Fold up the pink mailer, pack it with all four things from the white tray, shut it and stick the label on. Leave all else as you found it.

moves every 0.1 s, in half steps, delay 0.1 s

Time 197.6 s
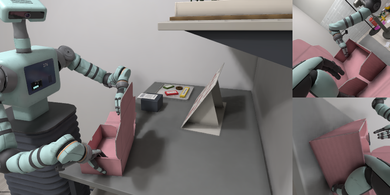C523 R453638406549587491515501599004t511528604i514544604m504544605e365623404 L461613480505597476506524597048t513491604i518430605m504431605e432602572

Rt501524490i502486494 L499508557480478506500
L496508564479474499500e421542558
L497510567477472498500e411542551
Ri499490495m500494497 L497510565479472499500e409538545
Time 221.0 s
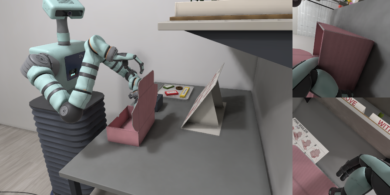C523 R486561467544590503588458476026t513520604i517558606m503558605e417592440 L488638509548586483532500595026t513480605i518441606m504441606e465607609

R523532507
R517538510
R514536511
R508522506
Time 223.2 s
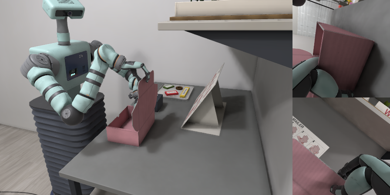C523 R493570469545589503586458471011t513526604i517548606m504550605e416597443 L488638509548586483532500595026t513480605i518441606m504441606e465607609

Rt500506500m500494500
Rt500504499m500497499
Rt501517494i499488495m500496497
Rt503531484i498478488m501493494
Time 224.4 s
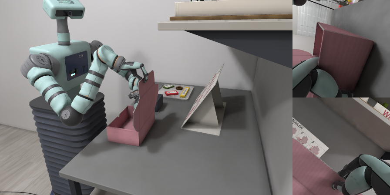C523 R492571469549587502584453471000t513532604i518542605m502542603e414599443 L488638509548586483532500595026t513480605i518441606m504441606e465607609

R472502508485500462500
R471508510487500463500
R465512512487500463500
R465514512485500462500
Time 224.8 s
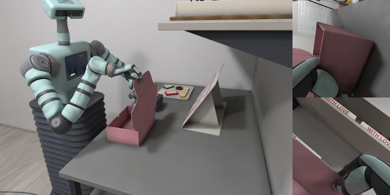C523 R486571471570571494568431476000t513532604i518542605m502542603e402607440 L488638509548586483532500595026t513480605i518441606m504441606e465607609

R468518511485500462500
R468526511487500463500
R468532511488500465500e420532506
R472538508488500465500e422530514
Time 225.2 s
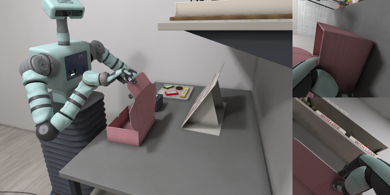C523 R479574473587548488546413484000t513533604i518542605m502542603e386615440 L488638509548586484532500595026t513480605i518441606m504441606e465607609

R479544507489500468500e426532524
R484548506489500472500t504534478i497473482m503488493e436528531
R490550502491500478500e447524532
R496552500493500479500e461520530
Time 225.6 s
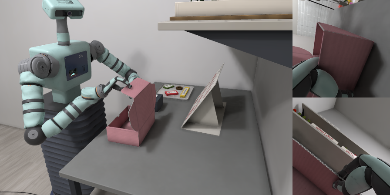C523 R474581475596525485524403491000t513533603i518542605m502542603e370622444 L488638509548586484532500595026t513480605i518441606m504441606e465607609

R501552498493500479500i497474484m501489494e477512520
R508550497490500475500e495504506
R512548497489498472500
R510534498494498484500
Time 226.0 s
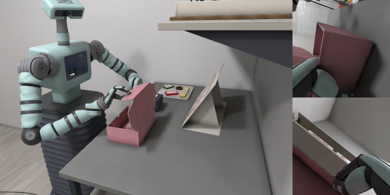C523 R473590475599504483504400498000t513533603i518543606m505545604e366624448 L488638509548586484532500595026t513480605i518441606m504441606e465607609

R507520499t506536477
hold
hold
Rt502520491i498485493m499493497
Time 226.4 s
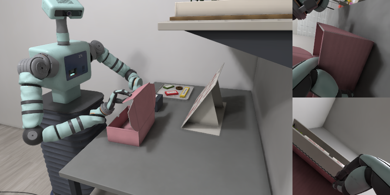C523 R474592475598493484493400502000t513533604i518543606m505546604e368624447 L488638509548586484532500595026t513480605i518441606m504441606e465607609

Rt499500500i500499500m500499500
Rt500499500i500501500m500501500
Rt500499500i499501500m501501500
Rt501499499i499501499m500501499
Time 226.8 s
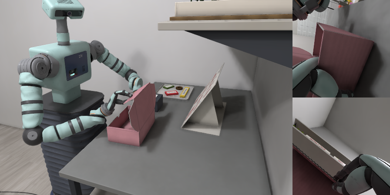C523 R475594475599495484495400501004t513530604i519546607m505548605e367624447 L488638509548586483532500595026t513480605i518441606m504441606e465607609

Rt500498499i500502499m500502499
Rt500492500i500512498m500508500
Rt500488501i500513497m499510501
Rt500492501i499517495
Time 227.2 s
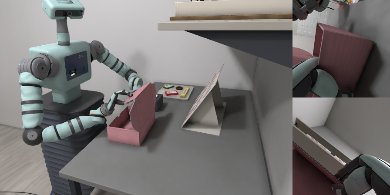C523 R475594475599496484496400501016t513525604i518554607m505554605e367624447 L488638509548586483532500595026t513480605i518441606m504441606e465607609

Rt500497500i499512495m499504500
Ri500503500m499501500
Ri500495502
R490492502i500493503m499497499
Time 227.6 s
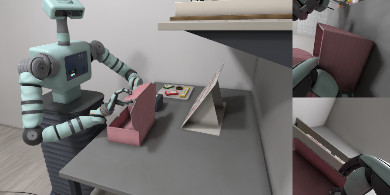C523 R475594475599496484497400501031t513520604i517565603m504563606e367624448 L488638509548586483532500595026t513480605i518441606m504441606e465607609

R472480502m499496499
R456468499i500496501m500495499 L501488503500500500500
R447462495i500496500 L504462502502500505500
R451468486m500497499 L504438500505500509500
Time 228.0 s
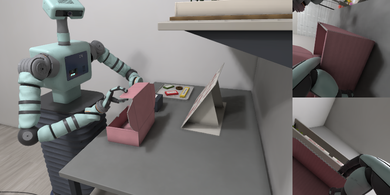C523 R468590475599497484497400501027t513520604i517560606m503560605e362624447 L489636510546587484532500595026t513480605i518441606m504441606e466606609

R462480477 L500426500504500511500
R471488473m500499500 L500424500503500512500
R476490471i501498499m500501500 L500424500505500513500m500501499
R482492478 L500442500505500509500
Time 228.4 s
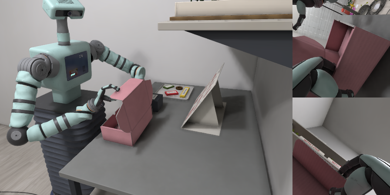C523 R460586469599497484497400501026t513520604i518559606m503558605e354620443 L489621509539591487532500595026t513480605i518441606m504440606e473597607

R489496490 L500472500m500502499
hold
R499498502
Ri499498500
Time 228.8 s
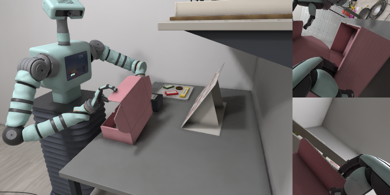C523 R459585467599497484497400501026t513520604i519559605m503559605e351618441 L489616509536593488532500595026t513480605i518441606m504441605e477591606

hold
hold
L498498504
hold
Ri500497499 L500498504m499502500
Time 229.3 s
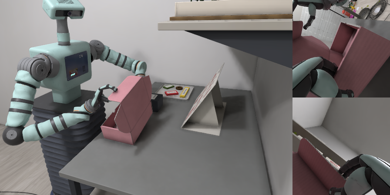C523 R459585467599497484497400501026t513520604i518559606m503559605e351618441 L489616510536593488532500595026t513480605i518441606m504441605e477591606

hold
hold
R503500512i499497500 Lm500503499
R510502525
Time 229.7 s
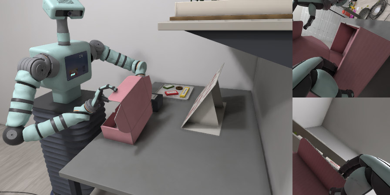C523 R459585467599497484497400501026t513520604i518559605m503559605e351619441 L489616510536593488532500595026t513480605i518441606m503441606e477591607

R512504530
R510504529 Lm501500500
R510504529 L497496501m501499500
R510504529
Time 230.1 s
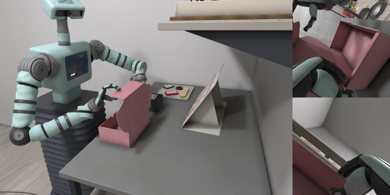C523 R462587474599497484497400501025t513520604i517558606m503559605e355622445 L490616510536593488532500595025t513480605i518441606m503443605e477591607

R511506528
R512504526i501499499
R516482512
R521458499
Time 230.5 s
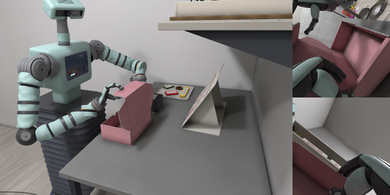C523 R465587479599497484497400501025t513520604i518558605m503559605e359624449 L489616510536593488532500595026t513480605i518441606m504442605e477591607

R523450493
R519450493i500501500
R504456497
R480466504
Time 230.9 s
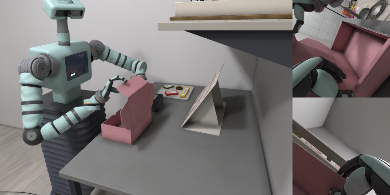C523 R470578478599497484497400501025t513520604i518557605m503559605e365625449 L489616510536593488532500595026t513480605i518441606m504442605e477591607

R446480507i500501501
R424492506e435490488
R445496503e455490487
R479496501e485496495
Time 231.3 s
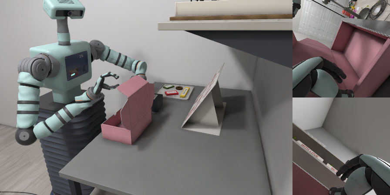C523 R458574479599497484497400501026t513520604i518559606m503559605e358624449 L489616510536593488532500595026t513480605i518441606m504442605e477591607

hold
hold
hold
hold
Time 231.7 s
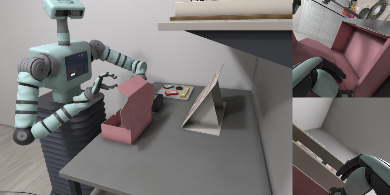C523 R458574479599497484497400501026t513520604i518559606m503559605e356624448 L490616510536593488532500595026t513480605i518441606m504442605e477591607

R495498502
hold
hold
hold
R505514485502500514500 L493494541500496504500t499505500i500495500m500495500
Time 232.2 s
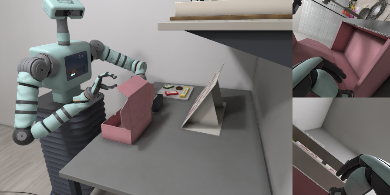C523 R457574479599497484497400501026t513520604i518559606m503559605e356624448 L489616510536593488532500595026t513480605i518441606m504442605e477591607

R514530467506500529500 L488490581500490509500t499511500i500489500m500489500e484496574
R516536461509502533500 L493490594499488511500t500516500i500485500m500485500
R519536456508502535500 L502490597502488510500t500518500i500483500m500483500
R520532450508502535500m501499501 L517492595502488510500
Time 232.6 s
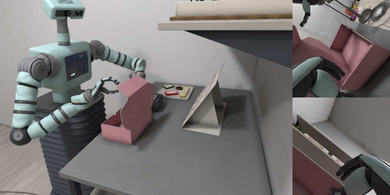C523 R460581473598514484514401497026t513520604i518559606m503559605e353622446 L488615523532594490527502596045t513489605i518431606m504432605e474590620

R519528442508504535500e506458441 L530494590501488512500
R514520438508504535500e509446431 L539496585502488510500
R509510435508502535500 L544496583502488510500
R503502435508502535500 L548496581502486510500e473474547
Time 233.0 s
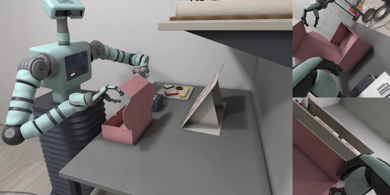C523 R465588460590540484539408492026t513520604i518559606m504558606e354614434 L493614544525596493518503598070t513502605i518420606m504420605e467583637

R497494437508504535500 L551494578502486510500e477476538
R491486440508504535500 L556496578502488510500e482478529
R484484446509502536500 L559498575503488508500
R477482456509502536500 L560498573503488508500
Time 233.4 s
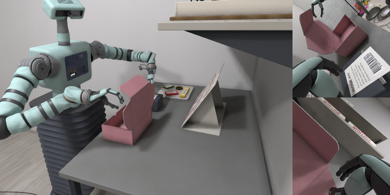C523 R465588446577562485561422487026t513520604i518559606m504558606e354595419 L505614561518598495508503600070t513502605i518419606m504420605e461577647

R471484464508502535500 L558498572502488510500
R466488473508502535500 L560500573502488510500
R464492483508504535500 L560502573503486508500
R464498492508504535500 L559504571503486508500
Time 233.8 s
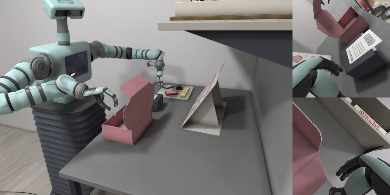C523 R458586437557581488579442482026t513520604i518559606m504558606e349569411 L518614578511599498499503600070t513502605i518419606m504420605e460574649

R461506497508502535500 L559508571503488508500
R462512501509502536500 L559520571503488508500
R464516501509502533500 L556530564503488508500
R482522478506502529500 L546550553502490505500
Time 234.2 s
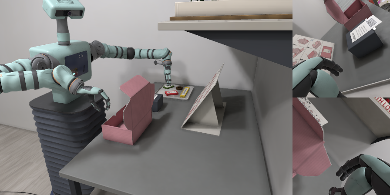C523 R450588436534594493591466477026t513520604i518559606m504558606e348549411 L531617594504600499489501599070t513502605i518419606m504420605e463574646

R500528458507502523500 L534562541503494504500
R507518468505500513500 L518540522
R502504487 L505512504
L496498498501498498500
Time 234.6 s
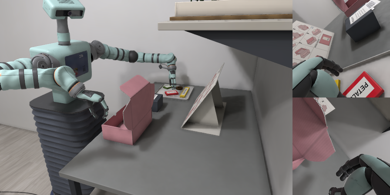C523 R449594431517598496595483475026t513520604i518559606m504558606e349548411 L539628603500600499484500599070t513502605i518419606m504420605e467579640

hold
L497498501500500500500
hold
hold
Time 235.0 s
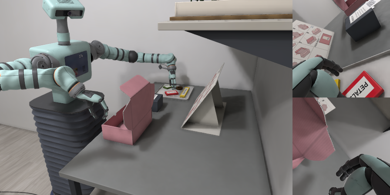C523 R448593431517598496595483476026t513520604i518559606m504558606e349547411 L538628603500600500484500599070t513502605i518419606m504420605e467579640

L498496499
hold
R496498498 L496494500
L497494501
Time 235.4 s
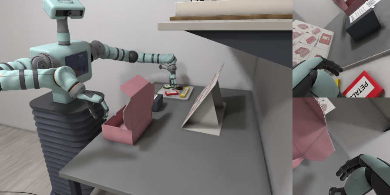C523 R449594430517599496595483476026t513520604i518559606m504558606e349548411 L539628603500600500484500599070t513502605i518419606m504420605e467579640

hold
R498496499 L498496499
hold
hold
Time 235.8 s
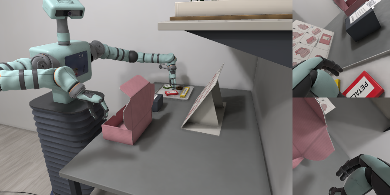C523 R448594430517599496595483476026t513520604i518559606m504558606e349548411 L539627603500600500484500599070t513502605i518419606m504420605e467579640

L494526508
L489554513
R497498501 L492550507
L496532503
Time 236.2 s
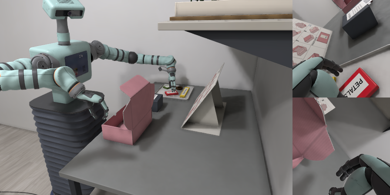C523 R448594430517598496595483476026t513520604i518559606m504558606e349547411 L538634604500600500484500599070t513502605i518419606m504420605e466582639

L497520501
L497512501
hold
L498498499
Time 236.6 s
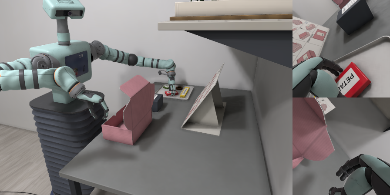C523 R449594430517598496595483476026t513520604i518559606m504558606e349548411 L538640605500600500484500599070t513502605i518419606m504420605e466585638

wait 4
Lt500496500i500503500m500505500
hold
Li500503499m500505500
Lt500497499i500503499m500505500
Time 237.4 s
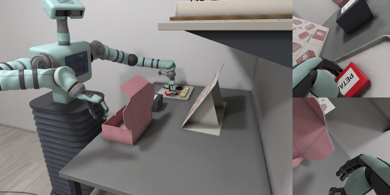C523 R448594430517598496595483476026t513520604i518559606m504558606e349548411 L538640605500600500484500599064t513499605i518422606m504423605e466585638

Lt500497500i500504500m500505500
Lt500496500i500506500m500505500
Lt500495500i500506500m500505500
Lt500501500i500505500m499500500
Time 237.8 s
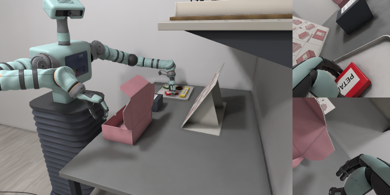C523 R448594430517598496595483476026t513520604i518559606m504558606e349548411 L538640605500600500484500599055t513496605i518427605m504429605e466585638

Lt500501500i500502500m500499500
Lt500493500i500503500m500502500
Lt501485500i500507500m500505500
Lt501481499i500510499m500506499
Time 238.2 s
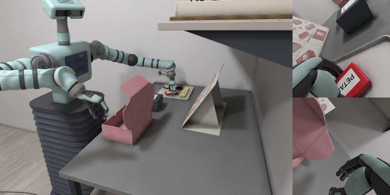C523 R448594430517598496595483476026t513520604i518559606m504558606e349547411 L538640605500600500484500599054t513496605i518430605m504429605e466585638

L497488501i500511499m500506499
L497474501i500512499m500507499
L492450494t500483498
L485422484
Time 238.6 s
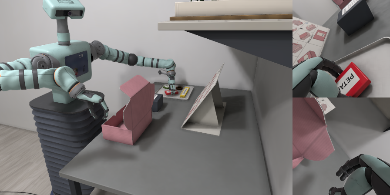C523 R449594430517598496595483476026t513520604i518559606m504558606e349548411 L538637605500600500484500599050t513494605i518431605m503431605e466584639

L473412469500494500500
L459420451500486500500
L446438436500480500500
L440456427497476501500
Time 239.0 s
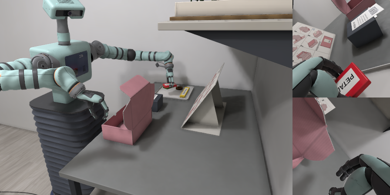C523 R448594430517598496595483476026t513520604i518559606m504558606e349547411 L532621598501600501479499598050t512494605i518431605m503431605e462576647

L435470422497474501500
L434482420497474501500
L433488419497474501500
L433492419499476502500
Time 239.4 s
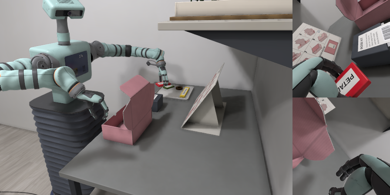C523 R448594430517598496595483476026t513520604i518559606m504558606e349548411 L519614581501600501460500592050t512494604i518431605m503431605e458570652

L434494420499476502500t502483499
L435496418498474499500
L435498418498474499500
L435498418497476501500
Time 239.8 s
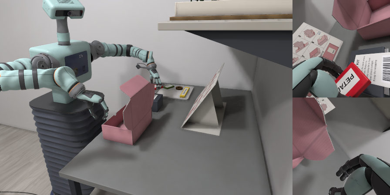C523 R448594430517598496595483476026t513520604i518559606m504558606e349548411 L505614563501600501443499582050t513494605i518431605m503431605e462570649

L438498417497476501500
L441498414499474502500
L444498413499474502500
L445498411499474502500
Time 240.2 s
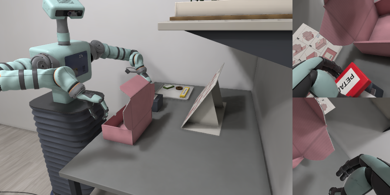C523 R448594430517598496595483476026t513520604i518559606m504558606e349548411 L492614544500600500429500570050t513494605i518431605m503431605e471578634

L448500410498474499500
L450500410498474499500
L455502409499474502500
L457502409500476500500e506512368
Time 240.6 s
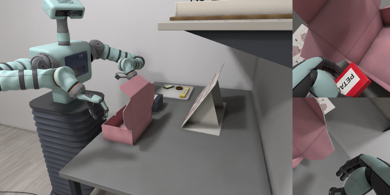C523 R448594430517599496595483475026t513520604i518559606m504558606e349548411 L481615523500600500417500555050t513494605i518431605m503431605e480584608

L457502409500480500500e494508373
L460500408498488499500e485502384
L463500407498494499500
L462502408
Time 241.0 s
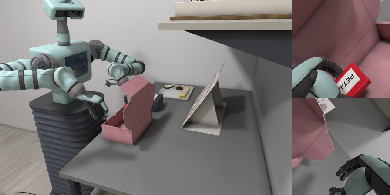C523 R448594430517599496595483475026t513520604i518559606m504558606e349547411 L473616502500600501409500542050t513494605i518431605m503431605e480585580

L462502408
L465504408
L472502429
L488498470
